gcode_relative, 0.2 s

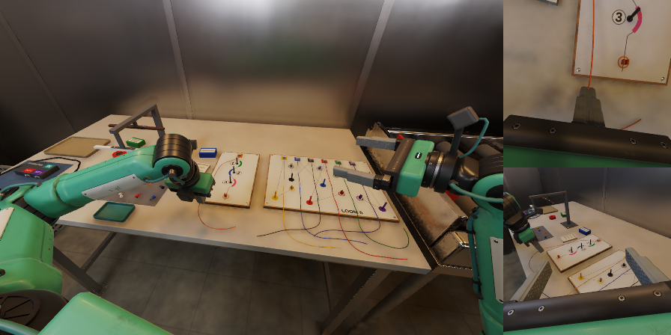R 527 -62 245, 41 89 -22, 91 -38 16, 110. L 458 301 52, 30 4 -95, 13 -99 -1, 0. Camera 136 29 473, 75 26 -61, 33 -94 0

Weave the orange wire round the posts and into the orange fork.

T2 G91 G1 X-1.7 Y-1.7 Z18.7 A-0.1 B1.3 C-3.9 S0.0
